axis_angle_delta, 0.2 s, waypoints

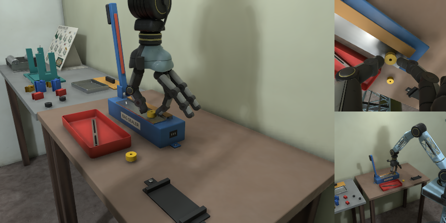R 712 53 98, 0 0 -100, 22 -97 0, 26, tips 0 -25 176, 30 124 158, 0 24 178, -30 124 157. Camera 171 -388 355, 76 54 -36, 58 -81 1

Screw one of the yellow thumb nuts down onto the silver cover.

position: 0.0 0.0 -0.3; rotation: 0.17 -0.25 0.95 0.8; gripper: 0.8; thumb: 0.0 0.3 0.0; index: 0.0 0.1 -0.1; middle: 0.0 -0.5 0.0; ring: 0.0 0.1 -0.1
